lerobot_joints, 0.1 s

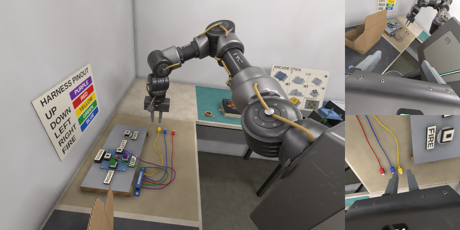R joints 55 119 -80 111 -65 3 -157, 139 -695 927, -3 -8 -100, 88 -48 1, 24. L joints 75 46 -42 135 -55 30 -65, 344 79 1181, -23 -87 -44, -95 10 30, 110. Torso joints 726. Base. Camera 390 -134 1418, -42 -69 -60, -89 45 10
{"right_j1.pos": 54.7, "right_j2.pos": 119.3, "right_j3.pos": -80.0, "right_j4.pos": 111.0, "right_j5.pos": -65.5, "right_j6.pos": 3.2, "right_j7.pos": -156.6, "right_grip.pos": 22, "left_j1.pos": 75.3, "left_j2.pos": 46.1, "left_j3.pos": -42.2, "left_j4.pos": 135.0, "left_j5.pos": -55.3, "left_j6.pos": 30.4, "left_j7.pos": -65.0, "left_grip.pos": 100, "t1.pos": 726.3, "forward.pos": 0.0, "left.pos": 0.0, "turn_left.pos": 0.0}

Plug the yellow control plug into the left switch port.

{"right_j1.pos": 52.0, "right_j2.pos": 116.9, "right_j3.pos": -83.0, "right_j4.pos": 114.3, "right_j5.pos": -65.2, "right_j6.pos": -9.0, "right_j7.pos": -151.7, "right_grip.pos": 22, "left_j1.pos": 75.3, "left_j2.pos": 46.0, "left_j3.pos": -42.3, "left_j4.pos": 134.9, "left_j5.pos": -55.4, "left_j6.pos": 30.4, "left_j7.pos": -65.1, "left_grip.pos": 100, "t1.pos": 726.3, "forward.pos": 0.2, "left.pos": 0.0, "turn_left.pos": 0.0}
